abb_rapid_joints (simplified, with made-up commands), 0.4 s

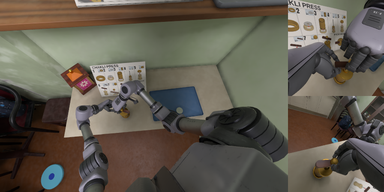R joints 13 -3 85 -146 94 99, 444 -46 173, -1 0 -100, 8 100 0, 19, tips 14 31 124, 22 65 125, 5 64 125, -11 40 61, -27 38 55. L joints 35 -4 34 -133 81 136, 488 -19 149, -62 -36 -70, -61 78 14, 6, tips 15 -32 124, 22 -62 125, 5 -45 63, -12 -43 56, -28 -40 51. Torso joints 626. Base. Camera 201 -38 913, 26 -25 -93, -68 -73 0
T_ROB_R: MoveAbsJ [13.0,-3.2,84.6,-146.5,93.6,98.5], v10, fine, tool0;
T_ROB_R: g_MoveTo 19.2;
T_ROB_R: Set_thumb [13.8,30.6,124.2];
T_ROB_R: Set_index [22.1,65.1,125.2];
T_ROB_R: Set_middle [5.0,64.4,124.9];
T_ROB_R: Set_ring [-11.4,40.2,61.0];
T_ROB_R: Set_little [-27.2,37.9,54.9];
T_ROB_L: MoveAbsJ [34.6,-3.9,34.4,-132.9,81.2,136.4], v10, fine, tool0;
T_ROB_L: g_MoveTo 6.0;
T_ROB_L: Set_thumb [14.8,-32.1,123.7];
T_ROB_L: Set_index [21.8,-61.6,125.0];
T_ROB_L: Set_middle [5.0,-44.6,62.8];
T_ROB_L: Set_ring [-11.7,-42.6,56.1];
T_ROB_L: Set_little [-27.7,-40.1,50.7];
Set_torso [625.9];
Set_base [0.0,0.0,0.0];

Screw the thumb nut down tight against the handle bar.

T_ROB_R: MoveAbsJ [1.6,-6.4,100.1,-159.2,76.7,131.5], v200, fine, tool0;
T_ROB_R: g_MoveTo 5.5;
T_ROB_R: Set_thumb [14.3,31.4,124.2];
T_ROB_R: Set_index [22.1,65.0,125.2];
T_ROB_R: Set_middle [5.0,64.3,124.9];
T_ROB_R: Set_ring [-11.4,40.2,59.9];
T_ROB_R: Set_little [-27.2,37.9,53.6];
T_ROB_L: MoveAbsJ [34.7,-3.9,34.3,-132.9,81.1,136.3], v10, fine, tool0;
T_ROB_L: g_MoveTo 0.0;
T_ROB_L: Set_thumb [22.1,-61.3,110.6];
T_ROB_L: Set_index [18.8,-30.5,109.0];
T_ROB_L: Set_middle [5.0,-44.4,63.3];
T_ROB_L: Set_ring [-11.5,-42.7,56.1];
T_ROB_L: Set_little [-27.3,-39.4,51.3];
Set_base [0.0,0.1,0.0];
